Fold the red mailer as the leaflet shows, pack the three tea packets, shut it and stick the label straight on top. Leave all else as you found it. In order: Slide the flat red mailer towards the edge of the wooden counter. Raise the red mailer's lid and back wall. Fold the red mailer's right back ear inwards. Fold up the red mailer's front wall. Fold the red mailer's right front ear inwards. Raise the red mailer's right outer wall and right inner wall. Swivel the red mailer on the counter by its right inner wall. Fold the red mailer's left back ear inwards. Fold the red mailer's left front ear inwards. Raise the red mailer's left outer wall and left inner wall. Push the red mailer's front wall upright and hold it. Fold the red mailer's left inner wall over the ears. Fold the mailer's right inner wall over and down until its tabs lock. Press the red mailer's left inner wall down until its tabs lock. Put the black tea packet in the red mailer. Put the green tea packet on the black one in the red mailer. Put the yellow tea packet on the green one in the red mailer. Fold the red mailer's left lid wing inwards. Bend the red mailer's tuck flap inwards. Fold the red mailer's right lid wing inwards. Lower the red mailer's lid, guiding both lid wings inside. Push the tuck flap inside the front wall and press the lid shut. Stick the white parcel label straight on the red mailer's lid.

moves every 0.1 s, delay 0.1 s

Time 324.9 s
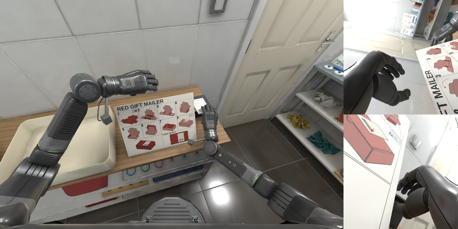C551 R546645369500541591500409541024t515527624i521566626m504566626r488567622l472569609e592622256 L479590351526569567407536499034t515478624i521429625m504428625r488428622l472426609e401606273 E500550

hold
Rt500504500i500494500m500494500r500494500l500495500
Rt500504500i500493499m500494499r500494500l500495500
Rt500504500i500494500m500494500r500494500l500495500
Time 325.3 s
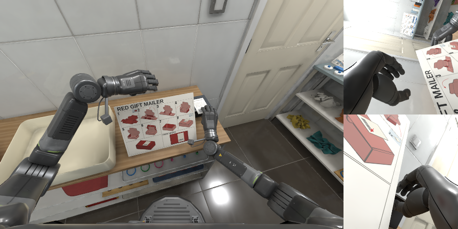C551 R546645369500541591500409541013t515531624i521559626m504560625r487560622l472563609e592622256 L479590351526569567407536499034t515478624i521429625m504428625r488428622l472426609e401606272 E500550

Rt500504500i500494500m500495500r500494500l500495500
Rt500504500m500495500r500494500l500495500
Rt500504500i500500499m500499499r500495500l500495500
Rt500504500m500500499l500495500
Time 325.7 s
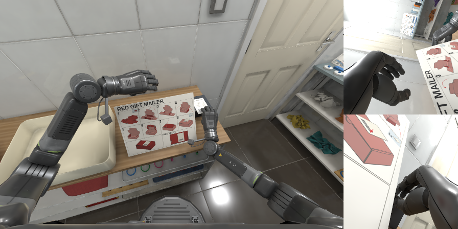C551 R546644369500541591500409541004t515536624i521556626m504555626r487553622l472557609e592622256 L479590351526569567407536499034t515478624i521429625m504428625r488428622l472426609e401606273 E500550

Rt500504500r500499499
Rt500504500l501498500
Rt500504500i500501500
Rt500503499i500499500
Rt501509496i499495498m500497499r501497499
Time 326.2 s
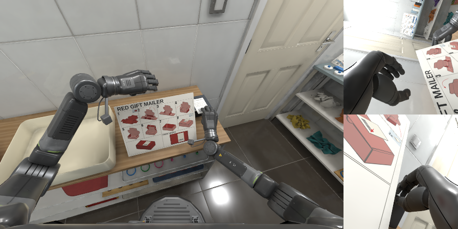C551 R546645369500541591500409541001t515540625i521557625m504556625r487554622l473553609e592622256 L479590351526569567407536499034t515478624i521429625m504428625r488428622l472426609e401606272 E500550

Rt501515494i499492497m500495498
Rt501514494i499492497r501496498
hold
Rm501495498
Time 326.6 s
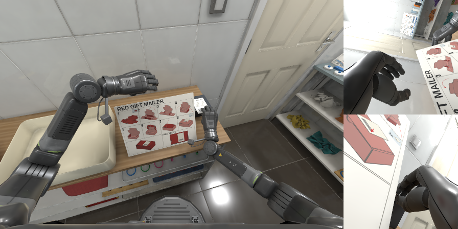C551 R546645369500541591500409541000t516543623i521555625m504556625r488554622l473553609e592622256 L479590351526569567407536499034t515478624i521429625m504428625r488428622l472426609e401606272 E500550

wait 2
R501493500
R500486501
R500481502501500500500
R499480503502500500500
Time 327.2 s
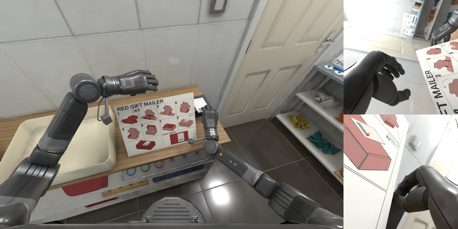C551 R546641370500541591500409541000t516543623i520554624m505555625r488552621l473553609e593622256 L479590351526569567407536499034t515478624i521429625m504428625r488428622l472426609e401606272 E500550

R499478504504500500500
R499475505505500500500t501511496r500501500
R499473505507500500500
R499470504508500501500
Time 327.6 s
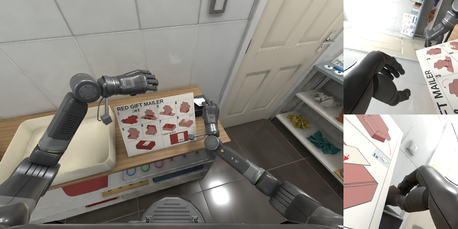C551 R546632372500536593499407536000t516544623i520555625m505555625r488551620l473553609e593621258 L479590351526569567407536499034t515478624i521429625m504428625r488428622l472426609e401606272 E500550

R499464503508500501500
R499459502507500500500
R500454500505500500500
R500449499
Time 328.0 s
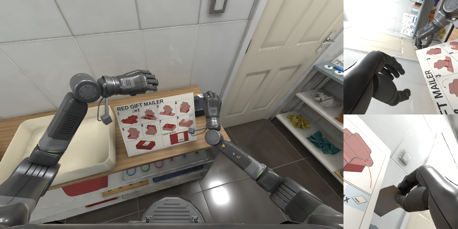C551 R545619373500527596500404527000t516544623i520555625m505555625r488552621l473553609e594620260 L479590351526569567407536499034t515478624i521429625m504428625r488428622l472426609e401606272 E500550

R500445499
R500445499t500510496i500492497m500495497e508490509
R500444500e509487513
R500447500
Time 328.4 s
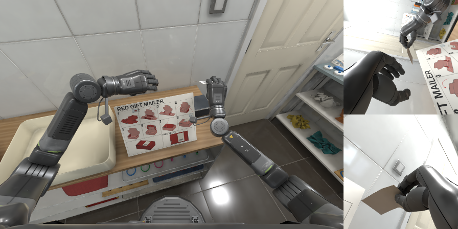C551 R545597374500525597500403525000t516544623i521555625m505555625r488552621l473553609e597617262 L479590351526569567407536499034t515478624i521429625m504428625r488428622l472426609e401606272 E500550

R500468499
R500487498
hold
R500499499501499500500
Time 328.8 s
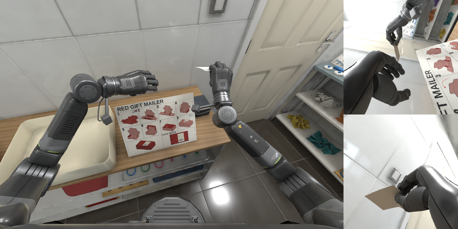C551 R545583374500525597500403525000t516544623i521555625m505555624r488552621l473553609e599614266 L479590351526569567407536499034t515478624i521429625m504428625r488428622l472426609e401607272 E500550

hold
hold
hold
B499506504
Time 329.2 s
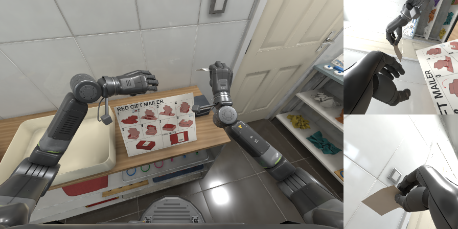C551 R545583374499524597500403524000t516544623i521555625m505555624r488552621l473553609e599614265 L479590351526569567407536499034t515478624i521429625m504428625r488428622l472426609e401607272 E500550

B498515512
B497526520
R494497498500501499500 B496537527
B495546534
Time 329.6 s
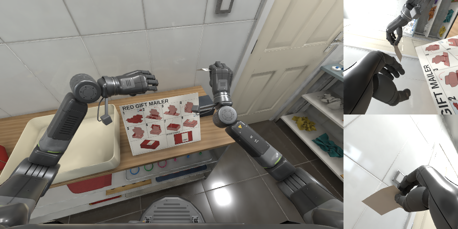C551 R544583373499524597500403524000t516544623i521555625m505555624r488552621l473553609e593614266 L478590351526570567407536499034t515478624i521429625m504428625r488428622l472426609e395606270 E500550

B494552539
R500499499t500509497 B493557543
B493560545
B492560546
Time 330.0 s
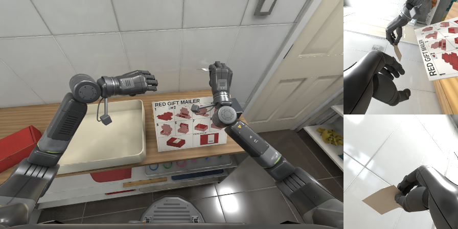C551 R545583373500524597500403524000t516544623i521555625m505555624r488552621l473553609e599614265 L478590350526569567407536499034t515478624i521429625m504428625r488428622l472426609e401606272 E500550

B492559545
B493556543
B494550539
B495542532
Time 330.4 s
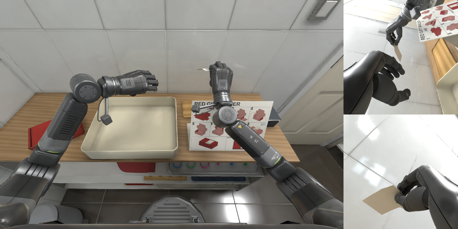C551 R546582373500524597500403524000t516544623i521555625m505555624r488552621l473553609e599614265 L479590350527569567407536500034t515478624i521429625m504428625r488428622l472426609e402607272 E500550

B496535526
B497525519
B498514511
B500506505
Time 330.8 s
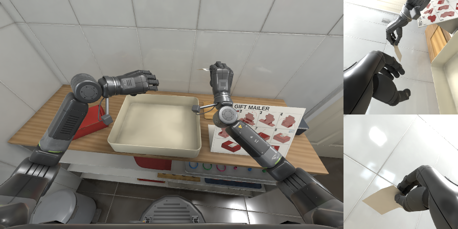C551 R546582374500524597500403524000t516544623i521555625m505555624r488552621l473553609e600614265 L480590351527569567407536500034t515478624i521429625m504428625r488428622l472426609e403607272 E500550

B503508506
B506518514
B508529523
B510540530
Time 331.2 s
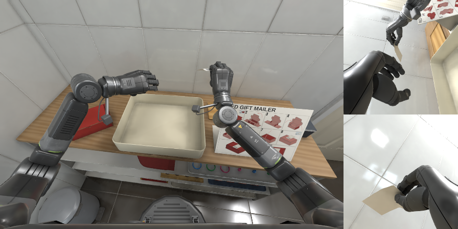C551 R545583374500524597501403524000t516544623i521555625m505555624r488552621l473553609e593614268 L478590351526569567406535500034t515478624i521429625m504428625r488428622l472426609e396607272 E500550

B512548536
B514555541
B515558544
B515559545
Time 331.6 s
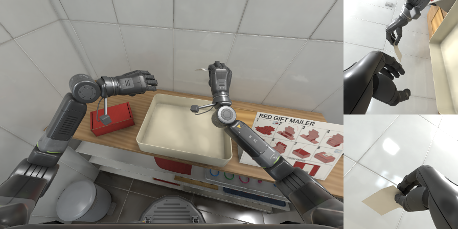C551 R545583374500524597500403524000t516544623i521555625m505555624r488552621l473553609e595614268 L478590351526569567407536499034t515478624i521429625m504428625r488428622l472426609e397606271 E500550

B515559546
B514558545
B513553541
B512547536
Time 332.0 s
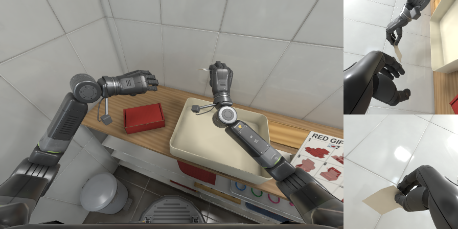C551 R545583373500524597500403524000t516544623i521555625m505555624r488552621l473553609e596614267 L479590350527569567407536499034t515478624i521429625m504428625r488428622l472426609e398606271 E500550

B511540530
B508530523
B505520515
B503509507
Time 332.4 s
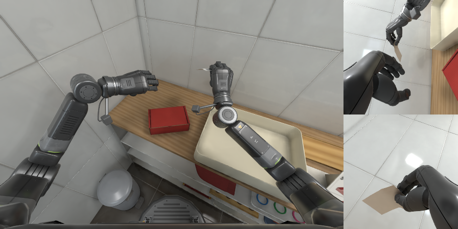C551 R546582373500524597500403524000t516544623i521555625m505555624r488552621l473553609e601614265 L479590350527569567407536500034t515478624i521429625m504428625r488428622l472426609e403606272 E500550

hold
hold
hold
R497499499500499500500
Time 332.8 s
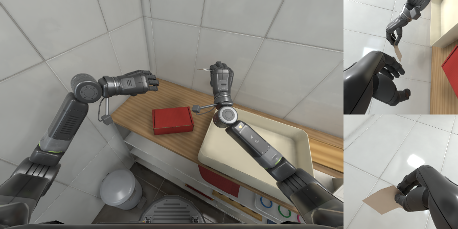C551 R546583374500524597500403524000t516544623i521555625m505555624r488552621l473553609e598614265 L479590351526569567407536500034t515478624i521429625m504428625r488428622l472426609e401607272 E500550

hold
hold
hold
hold
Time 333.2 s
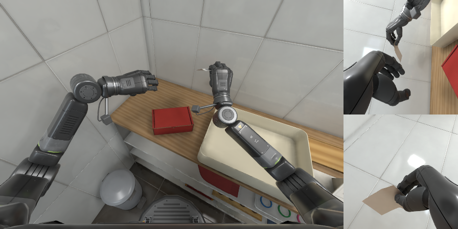C551 R545583373499524597500403524000t516544623i521555625m505555624r488552621l473553609e599614265 L479590351527569567407536499034t515478624i521429625m504428625r488428622l472426609e402607272 E500550

R486515491500502500500
R470532483501504500500
R460541478501505500500
R461539479501505500500e467521489
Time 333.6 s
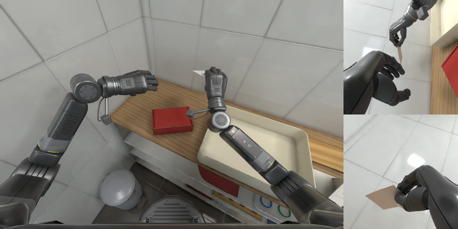C551 R539589370502524597500403524000t516544623i521555625m505555624r488552621l473553609e593618263 L478590351526569567407536499034t515478624i521429625m504428625r488428622l472426609e401607272 E500550

R462539479501504500500e469516490
R464540480502504500500e469514491
R465543481503504500500
R467543482504503500500
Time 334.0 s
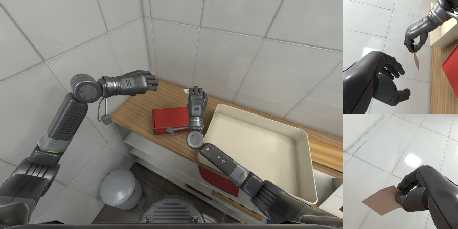C551 R522609361509521597502402521000t516544623i521555625m505555624r488552621l473553609e576628258 L479590351526569567407536499034t515478624i521429625m504428625r488428622l472426609e401607272 E500550

R467544483504502500500
R468543484505502499500
R480526489
R494508496501500500500
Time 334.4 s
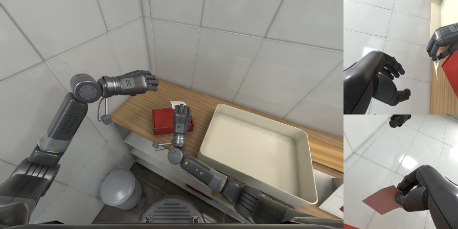C551 R508627354513514598502401514000t516544623i521555625m505555624r488552621l473553609e564630257 L479590351526569567407536499034t515478624i521429625m504428625r488428622l472426609e402607272 E500550

hold
hold
hold
hold
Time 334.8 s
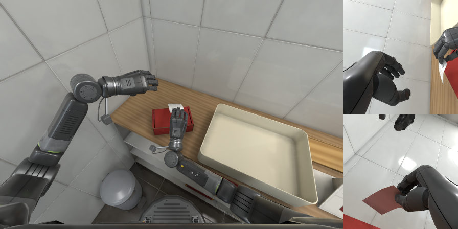C551 R508627354513514598502401514000t516544623i521555625m505555624r488552621l473553609e564630257 L479590351526569567407536500034t515478624i521429625m504428625r488428622l472426609e402607272 E500550

R500508499 L509516508492494504500
R500516499500501500500 L519533517483488507500
R501519499 L525540522479484509500
R502516499 L525540523479484509500
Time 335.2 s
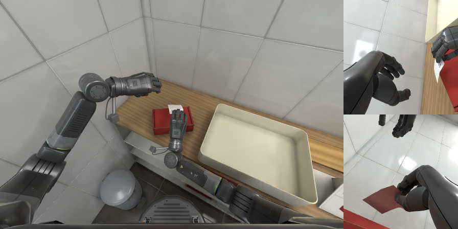C551 R508632354514514598502401514000t516544623i521555625m505555624r488552621l473553609e562630257 L483600355515580557406529484034t515478624i521429625m504428625r488428622l472426609e410607280 E500550

R501515497 L524540522478484510500
R501513495 L523540521478484510500
R501512494 L523540522479484509500
R501510495 L522540522480484509500
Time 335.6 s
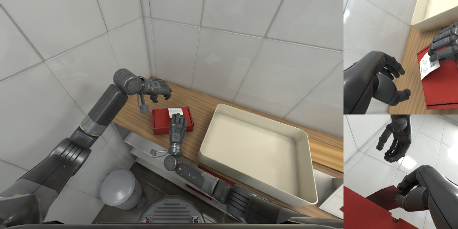C551 R508637352513514598502401514000t516544623i521555625m505555624r488552621l473553609e561630257 L491616362494594533409509459034t515478624i521429625m504428625r488428622l472426609e423605288 E500550

R501506497 L521540522480485509500
L520537520482486508500
L514524512488491505500
L505509504
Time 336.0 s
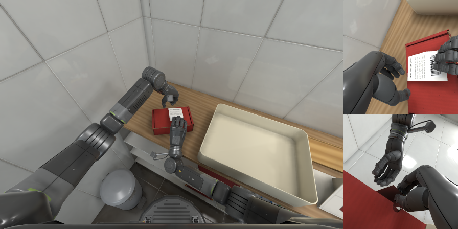C551 R508641351514515598502401514000t516544623i521555625m505555624r488552621l473553609e560630256 L499633371478598501421483442034t515478624i521429625m504428625r488428622l472426609e443598298 E500550

L500500500500499500500
hold
hold
L503508498
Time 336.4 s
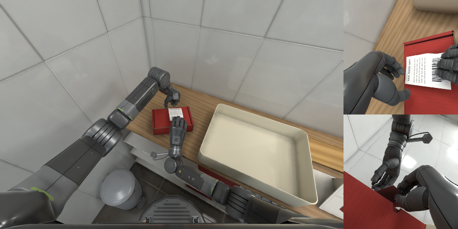C551 R508640351514514598502401514000t516544623i521555625m505555624r488552621l473553609e560630256 L500635372476597496423479440034t515478624i521429625m504428625r488428622l472426609e447596299 E500550

L505515497
L504517496
L502512498
L501510499
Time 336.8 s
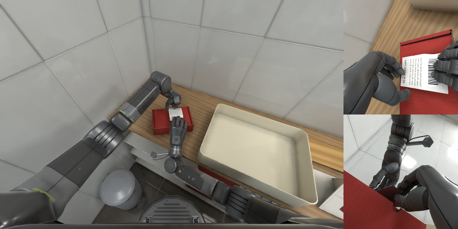C551 R508641351514515598502401514000t516544623i521555625m505555624r488552621l473553609e560630256 L501641371476597497423479440034t515478624i521429625m504428625r488428622l472426609e448598298 E500550

L500508499
Rt500509497i500492497m500494497l500499500 L499507498
R500499499 Li501496501
L497506498i501495502
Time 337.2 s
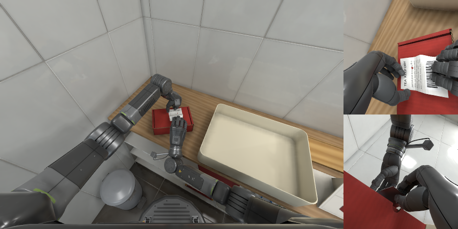C551 R508641352514515598502401514000t515543623i521554624m505555625r488552621l473553609e560630257 L502643371477597498423480440032t515478624i520432624m504428625r488428622l472426609e448599298 E500550

Li501494502
Rt500508497i499495498m500495498 Li501493502
Rt500503499i500498499m500498499 Li501492502
R500498500t500499500i500501500m500501500r500501500l500501500 Li501491502
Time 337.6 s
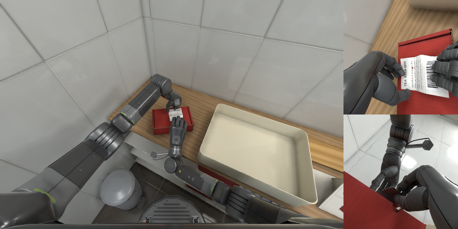C551 R508641352514514598502401514000t515543624i522553624m504555624r488552621l473552609e560630257 L502643372478597498423481439032t515478624i521433624m504428625r488428622l472426609e448599298 E500550

Ri500502500m500502500r500502500l500502500
R500498500t500498500i500502500m500502500r500503500l500503500 Li501490502
Rt500497500i500503500m500503500r500503500l500503500 Li501489502
R500498500t500492500i500506500m500506500r500507500l500506500
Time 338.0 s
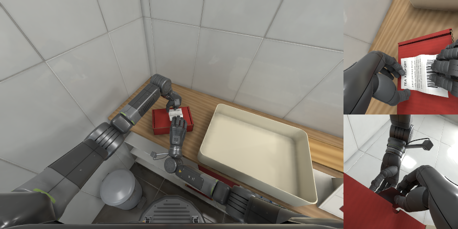C551 R508640352514514598502401514000t515541624i522556624m504557625r488554621l473555609e560630257 L502643372478597498423481439032t515478624i521432625m504428625r488428622l472426609e448599298 E500550

Rt500485500i500510501m500510500r500509500l500509500 Li501488502
Rt500484500m500507501r500510501 Li501488502
Rt500486500i499505501l500508500 Li501487502
Rt500487500l500506500
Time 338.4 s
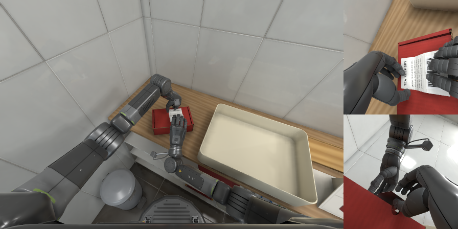C551 R508639352514514598502401514018t515532623i522564625m504565625r488563621l473562609e560630257 L502642372478597498423481439033t515478624i521431625m504428625r488428622l472426609e448599298 E500550

R500502499t501488501 Li501487502
Rt501488501 Li501486502
Rt501488502l500501500
hold
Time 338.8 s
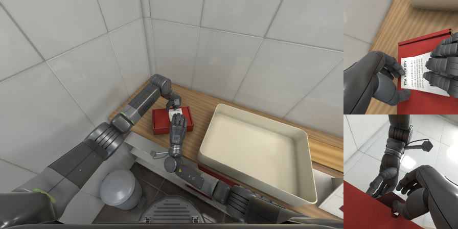C551 R508638352514514598502401514022t515529623i521566625m504566626r488566621l473568609e561630257 L502642372478597498423481439033t515478624i521431625m504428625r488428622l472426609e448599298 E500550

R500504499t501488502 Li501485501
R501503500i500501500
hold
R500502500 Li502485502
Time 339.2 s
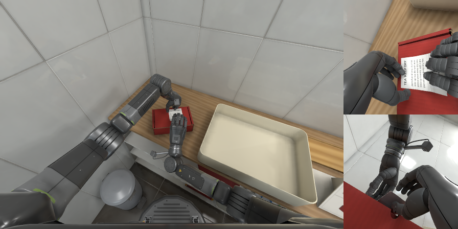C551 R508638352513514598502401514025t515526624i521566625m504566626r488566621l473569609e561630257 L502642372478597498423481439033t515478624i521430625m504428625r488428622l472426609e448599298 E500550

hold
R500502500t501492501 Li502484502
R501502499t501493501
R501501498t501494501 Li501484501
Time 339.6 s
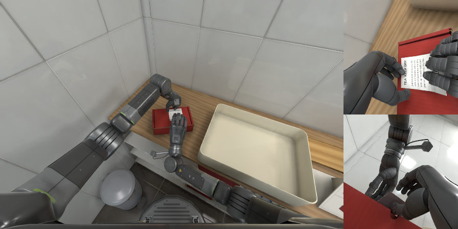C551 R508638352514514598502401514027t515524624i521567626m504566626r488566621l473569609e561630257 L502642372478597498423481439033t515478624i521430625m504428625r488428622l472426609e448599298 E500550

R501502496t500496501
R500502495 Li501483501
R501502495t500497500
R501501495t500498500
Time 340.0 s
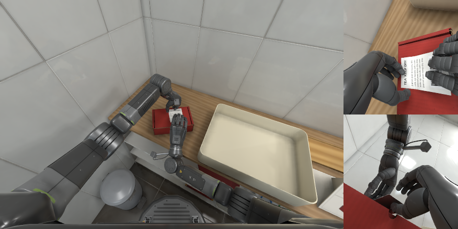C551 R508638351514514598502401514028t516523625i521567626m504566626r488566621l473569609e562631256 L502642372478597498423481440033t515478624i521430625m504428625r488428622l472426609e448599298 E500550

R500502495t499500500
Rt498500499 Li501482501
Rt498501499
R500501497t498501499
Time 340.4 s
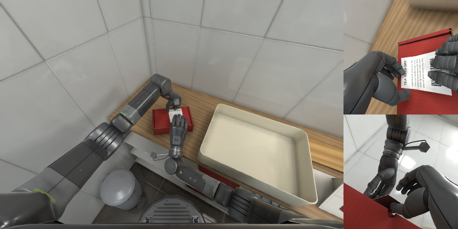C551 R508638350514514598502401514027t517524625i521567626m504566626r488566621l473569609e562631255 L502642371478597498423481440033t515478624i521430625m504428625r488428622l472426609e448599298 E500550

Rt497501499 Li500481502
R500501498t497501499
R500502500t497502499
R500503502
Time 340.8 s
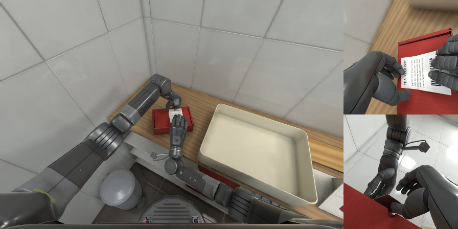C551 R508638350514514598502401514025t514526624i521567626m504566626r488566621l473569609e562631255 L502642372478597498423481440034t515478624i521429625m504428625r488428622l472426609e448599298 E500550

R500503505
R500503505 Li501482501
R501503506
R501503506t501497501 Li502482501
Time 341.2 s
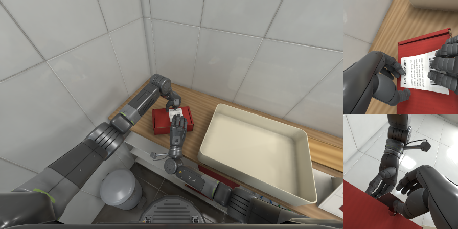C551 R508639351514514598502401514021t513530623i521567626m504566626r488566621l473569609e561631257 L502642372478597498423481440034t515477624i520428626m504428625r488428622l472426609e448599299 E500550

R501503505t502495501
hold
R501502504t502493502
Rt503492502
Rt503492502
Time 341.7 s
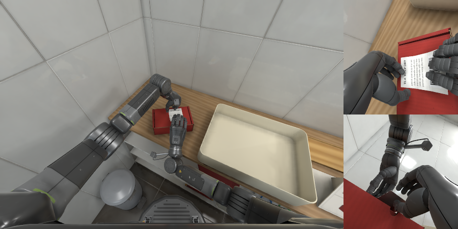C551 R508639352513515598502401515021t513531624i521567626m504566626r488566621l473569609e561630257 L502642372478597498423481439034t515477624i521428626m504428625r488428622l472426609e448599299 E500550

Rt503492501 Li502483500
Rt504492501
Rt504492501
Rt504491501
hold
Rt503490501
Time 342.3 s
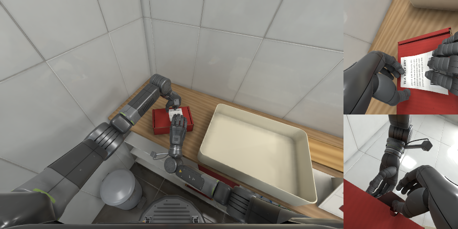C551 R508639352513515598502401514023t516529624i521567626m504566626r488566621l473569609e561630257 L501642372477597498423481439034t515477624i521428625m504428625r488428622l472426609e448599299 E500550

Rt502490501 Li502484502
R501503503t502490501
Rt501489501
hold
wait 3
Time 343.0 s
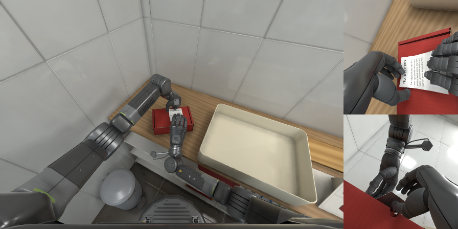C551 R508639352513515598502401514024t516528624i521567626m504566626r488566621l473569609e561630257 L502642372478597498423481439034t515477624i521428626m504428625r488428622l472426609e448599299 E500550

R501503503t501490501
Li502485501
R501502502t500490501
R501501502
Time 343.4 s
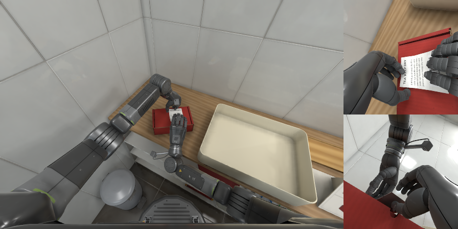C551 R508638352513515598502401515025t516527625i521567626m504566626r488566621l473569609e561630257 L502642372478597498423481439034t515477624i521428626m504428625r488428622l472426609e448599299 E500550

R501501502 Li501485501
R501501501t500492500
R501501500
R502501498t500494500
